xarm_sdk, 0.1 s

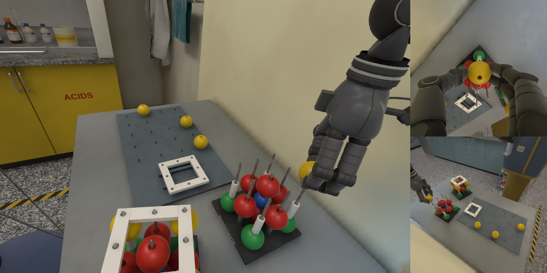R 944 -406 219, 1 0 -100, -66 -75 0, 42, tips 0 -32 176, 15 31 177, -15 33 178. Base. Camera 628 -567 471, 34 74 -59, 93 -35 9
arm.set_servo_cartesian([943.5, -406.4, 219.4, -179.8, -0.4, -41.3])
arm.set_gripper_position(234)
arm.move_thumb(0.0, -32.3, 176.1)
arm.move_index(15.2, 31.1, 177.2)
arm.move_middle(-15.2, 33.0, 177.7)
base.move(0.0, 0.0, 0.0)

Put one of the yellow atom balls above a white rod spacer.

arm.set_servo_cartesian([943.7, -405.9, 205.1, -179.7, -0.6, -41.4])
arm.set_gripper_position(152)
arm.move_thumb(0.0, -24.0, 174.1)
arm.move_index(15.2, 25.7, 176.2)
arm.move_middle(-15.2, 25.0, 175.9)
